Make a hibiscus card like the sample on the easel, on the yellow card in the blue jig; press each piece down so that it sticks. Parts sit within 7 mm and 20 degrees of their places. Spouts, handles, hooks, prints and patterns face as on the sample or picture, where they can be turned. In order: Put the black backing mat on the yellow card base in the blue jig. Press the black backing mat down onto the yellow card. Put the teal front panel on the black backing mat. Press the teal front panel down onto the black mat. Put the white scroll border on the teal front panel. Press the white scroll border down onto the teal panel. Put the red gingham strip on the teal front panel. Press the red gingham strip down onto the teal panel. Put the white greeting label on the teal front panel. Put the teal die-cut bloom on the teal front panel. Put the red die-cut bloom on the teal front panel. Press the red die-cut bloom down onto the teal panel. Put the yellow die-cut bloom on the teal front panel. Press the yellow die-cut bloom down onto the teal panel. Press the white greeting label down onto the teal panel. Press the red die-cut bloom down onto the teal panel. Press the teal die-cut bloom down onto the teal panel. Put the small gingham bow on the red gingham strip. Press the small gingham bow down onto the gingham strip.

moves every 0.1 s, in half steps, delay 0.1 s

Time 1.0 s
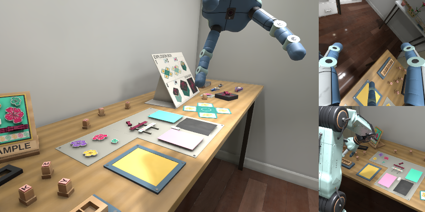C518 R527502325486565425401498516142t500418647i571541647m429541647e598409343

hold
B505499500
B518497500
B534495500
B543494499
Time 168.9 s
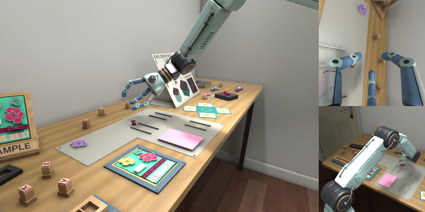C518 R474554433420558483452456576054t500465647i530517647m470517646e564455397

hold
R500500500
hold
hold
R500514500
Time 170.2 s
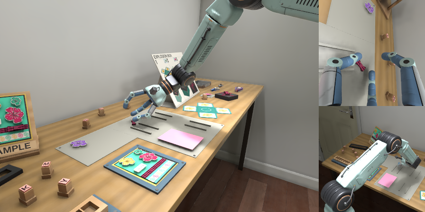C518 R475566432420557480451458577054t500465647i530517647m470517646e562465400

hold
R499514503
R500526504
R502528504
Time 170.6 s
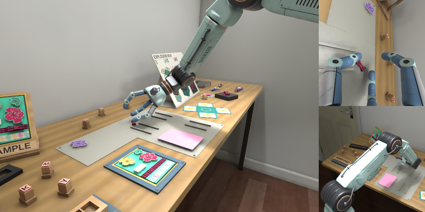C518 R474568432420557480451458576054t500465647i530517647m470517646e561467401

R501522502
R500514500
Rt500499500
hold
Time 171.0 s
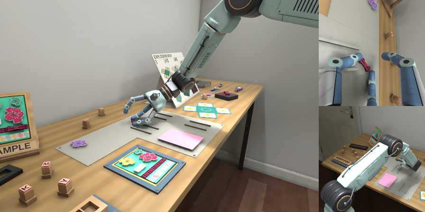C518 R475571433420557480451458576053t500466646i530517647m470518646e561470402

R500504500500500500500t500497501m499500500
hold
Rt500503501i495497500m504497500
R500502500t500504500
Rt500505500
R501502502t500505500i495497500m504498500
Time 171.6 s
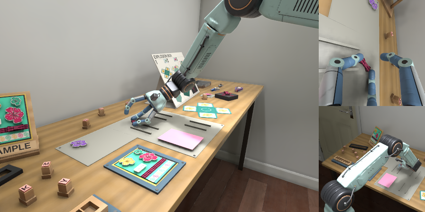C518 R475571433420557480451458577044t500470646i526515647m473515646e561470402

Rt500505500m504498500
R503502501t500501500i499499500m501500500
Ri499500499m501499499
Rm501498499
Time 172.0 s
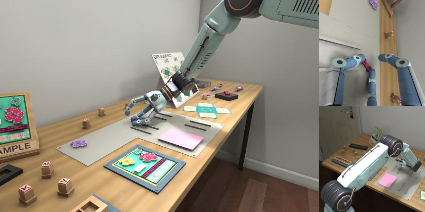C518 R475572433420557480451458576039t500473647i523513647m475515647e561470402

Rt500502499i498499499m503497499
Rt500502500
Rm502498500
hold
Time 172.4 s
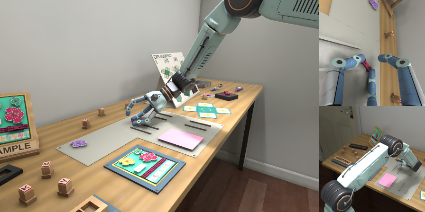C518 R475572433420557480451458576037t500473647i522513646m476515646e561470402

hold
hold
R500492500
R500482500
R500470500
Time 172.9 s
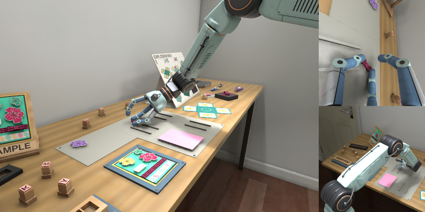C518 R475571433420557480451458576037t500474647i522512646m476514647e561468402

R500468500i499499500m502498499
R500478500
Rt500502499
hold
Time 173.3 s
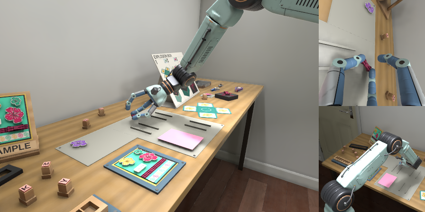C518 R475565433420557480451458576036t500474647i521512646m477514646e562465401

Rm501498500
R501500497
R505500482500506500500
R513500464500512500500
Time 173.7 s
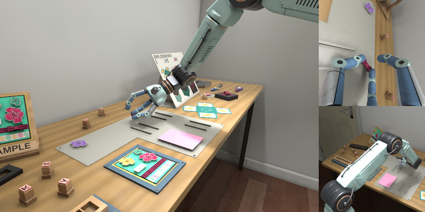C518 R476565431420557481452458577035t500474646i521512646m476514647e562463400

R522498440500520500500
R530500419500526500500
R536500403500530500500
R538502398499534498500
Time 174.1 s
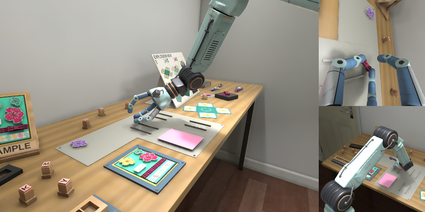C518 R481565415417556496467458585035t500474646i521512646m476514647e560452390

R538502398499534498500t500501500
R537502401500534500500
R537500401500536500500
R537500401502536499500
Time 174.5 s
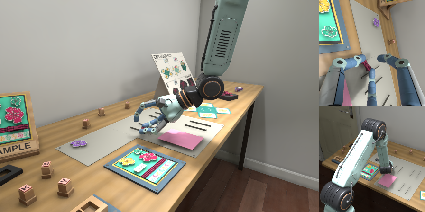C518 R489566396419556514487459590035t500474646i521512646m477514647e554445374

R538500402502534499500
R539502404500534500500
R535502410500532500500
R530502419500528500500
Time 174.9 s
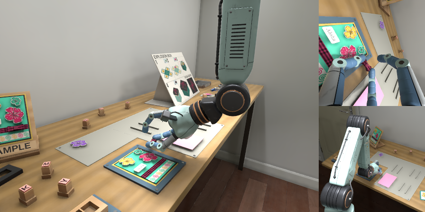C518 R497566375425557534510459591035t500474646i521512646m477514647e547443352

R520506441500522500500m502498499
R513510464500514500500
R505508487500508500500
R503504497
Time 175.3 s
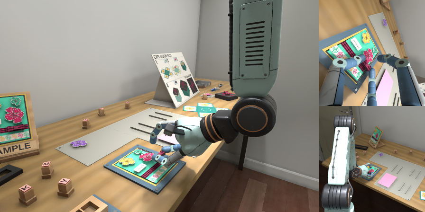C518 R501567364430557544522459588035t500474646i521512646m477513646e545445340

R500500500m501498500
hold
hold
hold
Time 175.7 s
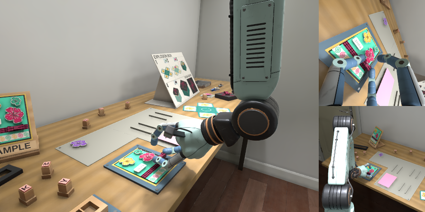C518 R501567364431557545523459588035t500474646i521512646m477513647e545445340

R497506497
R494512496
R494514496
R497512497
